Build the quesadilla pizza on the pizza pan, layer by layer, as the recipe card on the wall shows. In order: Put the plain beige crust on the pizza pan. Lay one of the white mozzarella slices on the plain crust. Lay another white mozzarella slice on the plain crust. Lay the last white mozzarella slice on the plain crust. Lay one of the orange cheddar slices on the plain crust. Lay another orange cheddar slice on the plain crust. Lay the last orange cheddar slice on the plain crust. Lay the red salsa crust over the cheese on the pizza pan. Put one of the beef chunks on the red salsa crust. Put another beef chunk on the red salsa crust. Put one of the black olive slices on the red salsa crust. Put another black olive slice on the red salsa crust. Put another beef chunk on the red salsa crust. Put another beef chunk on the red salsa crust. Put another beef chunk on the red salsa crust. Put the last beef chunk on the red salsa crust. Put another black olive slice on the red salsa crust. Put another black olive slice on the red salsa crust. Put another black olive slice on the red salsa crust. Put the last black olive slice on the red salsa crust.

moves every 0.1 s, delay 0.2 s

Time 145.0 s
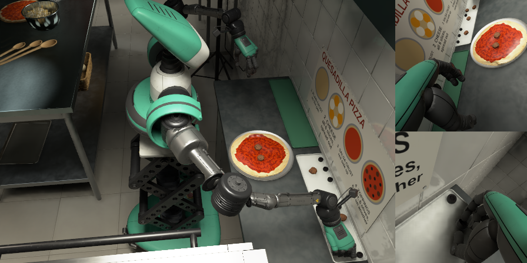C547 R620791384516598507542500409013t517528607i517568608m506543574r490540566l478539560e523713388 L548734558500600500434500576062t515492624i524415625m506414625r491460566l479461559e474706633

R500497500
hold
Ri500499500
hold
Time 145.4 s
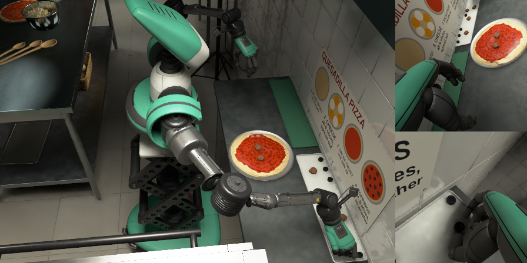C547 R620790384516598507542500409017t517524607i517571608m506543574r490540566l478539560e523713388 L548734558500600500434500576062t515492624i524415625m506414625r491460566l479461559e474706633

hold
R500500499499500502500
R501501498498500504500
R502502498498500504500
R501504499
R500505499
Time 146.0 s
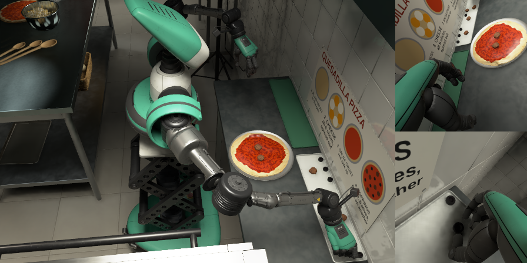C547 R621790383513599506542500409017t517524607i517570608m506543574r490540566l478539560e524713389 L548734558500600500434500576062t515492624i524415625m506414625r491460566l479461559e474706633

R500505500
R500505500
R500505500
R500505500
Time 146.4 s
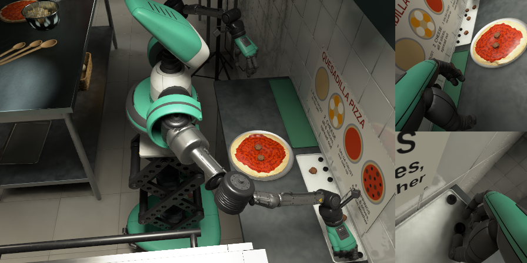C547 R621792383511599505542500409017t517524607i517570608m506543574r490540566l478539560e526714390 L549734558500600500434500576062t515492624i524415625m506414625r491460566l479461559e474706633

R500505500
R500499500t499500500
hold
R500500500
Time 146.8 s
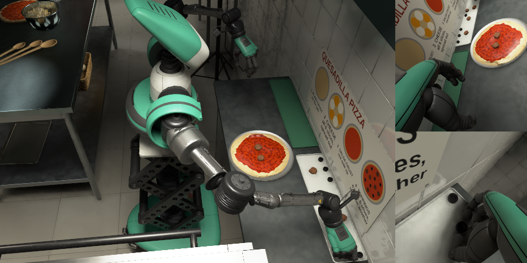C547 R621793383512599505542500409017t517524606i517570607m506543574r490540566l478539560e526714390 L548734558500600500434500576062t515492624i524415625m506414625r491460566l479461559e474706633

hold
hold
hold
Rt501504500i501496500
Rt501505500i501495500
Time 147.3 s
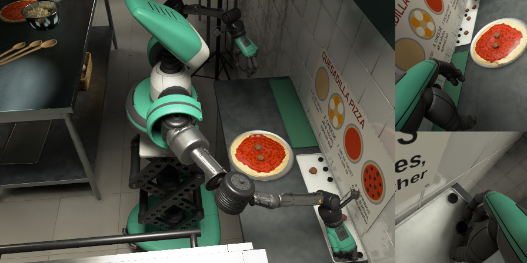C547 R621793383511599505542500409017t517524606i517570608m506543574r490540566l478539560e526714390 L548734558500600500434500576062t515492624i524415625m506414625r491460566l479461559e474706633

hold
Ri500496500
hold
Rt500502500
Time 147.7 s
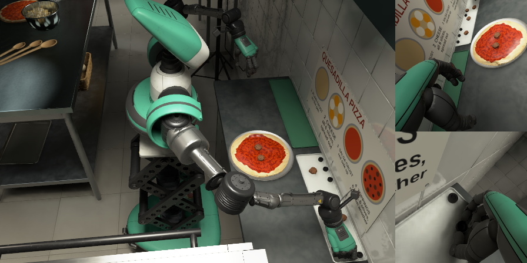C547 R621793383511599505542500409010t517529606i518565608m506543574r490540566l478539560e526714390 L549734558500600500434500576062t515492624i524415625m506414625r491460566l479461559e474706633

Rt500499500
Rt500500499i500498499m500500498r500500498l500500498
Rr500500497
Rm500500497l501500497
Rt500501500i500498500r500501498
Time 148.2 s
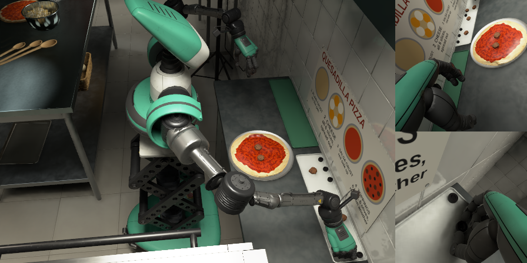C547 R621793383511599505542500409009t518529606i518563608m506543573r490540566l478539559e526714390 L549734558500600500434500576062t515492624i524415625m506414625r491460566l479461559e474706633

hold
Rm500500499l500501499
R499495501t500501500i500498500r500500499
R498483503
R495475510500498500500
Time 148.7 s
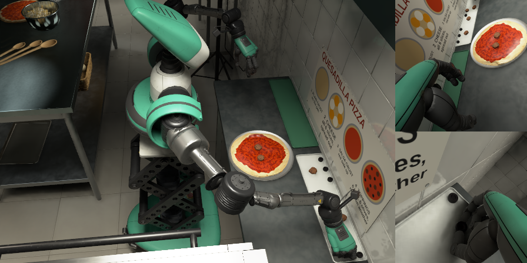C547 R621793383511599505542500409008t517530606i518562607m506543570r490541562l479539556e526714390 L549734558500600500434500576062t515492624i524415625m506414625r491460566l479461559e474706633

R488477525500493501500
R481483539500489501500r500500501l500500501
R477492546500486500500m500500501
R476498549500484500500l500499501
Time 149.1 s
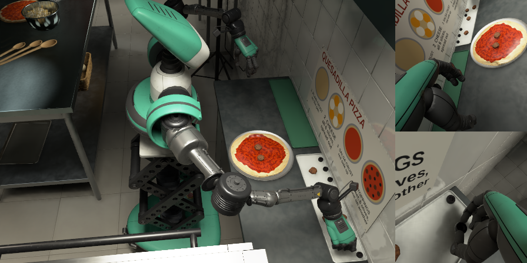C547 R618785388511599505546500411007t517530606i518561608m506543570r490541562l479540556e522712387 L549734558500600500434500576062t515492624i524415625m506414625r491460566l479461559e474706633

R476500550500483500500m500500502r500500501e489497494
R476500550500483500500l501500501
R476500550501483501500r500500501
R476501550501483501500
